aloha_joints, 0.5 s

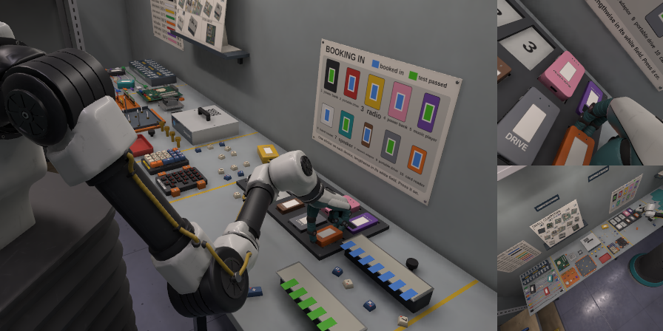R joints 3 30 95 -2 -73 42, 434 -483 28, -7 -13 -99, 77 -63 2, 62, tips 15 6 124, 24 83 125, 6 83 125, -10 43 56, -22 42 51. Torso joints 376. Base. Camera -349 -548 634, 83 28 -49, 33 -95 1
[0.053, 0.523, 1.666, -0.028, -1.275, 0.739, 0.65, 0.015, 0.006, 0.124, 0.024, 0.083, 0.125, 0.006, 0.083, 0.125, -0.010, 0.043, 0.056, -0.022, 0.042, 0.051, 0.376, 0.000, 0.000, 0.000]

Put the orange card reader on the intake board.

[-0.014, 0.636, 1.697, 0.164, -1.183, 0.837, 0.49, 0.017, 0.040, 0.119, 0.022, 0.066, 0.123, 0.006, 0.066, 0.121, -0.010, 0.043, 0.055, -0.021, 0.041, 0.052, 0.376, 0.000, 0.000, 0.000]
